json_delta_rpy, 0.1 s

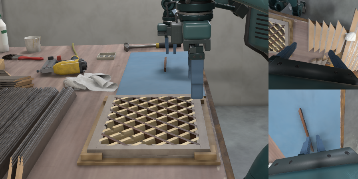R 366 -674 76, 0 0 -100, -100 2 0, 20. L 328 420 266, 0 -1 -100, 1 100 -1, 110. Base. Camera 379 1240 516, 8 -95 -30, -100 -7 -4

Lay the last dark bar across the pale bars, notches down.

{"right": {"position": {"x": -0.1, "y": -0.1, "z": -1.0}}}
